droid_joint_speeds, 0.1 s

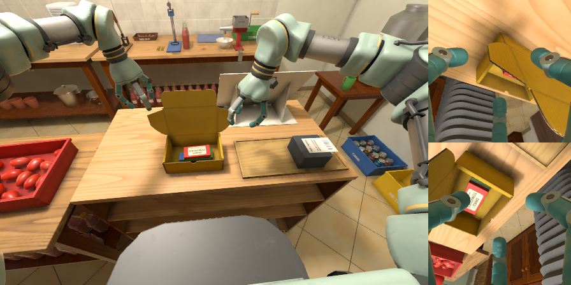R joints 105 37 -95 94 -100 99 25, 521 -139 1073, -1 23 -97, -100 -2 1, 66, tips 0 -43 146, 34 20 146, -35 20 146. L joints 112 23 -118 55 -85 100 -33, 632 199 1085, -1 -18 -98, 89 -45 7, 75, tips 0 45 146, 39 -23 146, -39 -23 146. Torso joints 378. Base. Camera 107 -8 1413, 68 -6 -73, -9 -100 0

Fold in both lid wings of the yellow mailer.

[0.09, -0.37, -0.22, -0.86, 0.03, 0.18, -1.62, 0.48, 0.000, 0.000, 0.000, 0.000, 0.000, 0.000, 0.000, 0.000, 0.000, 0.00, 0.00, 0.00, -0.01, 0.00, 0.00, -0.01, 0.48, 0.000, 0.000, 0.000, 0.000, 0.000, 0.000, 0.000, 0.000, 0.000, 0.000, 0.000, 0.000, 0.00]
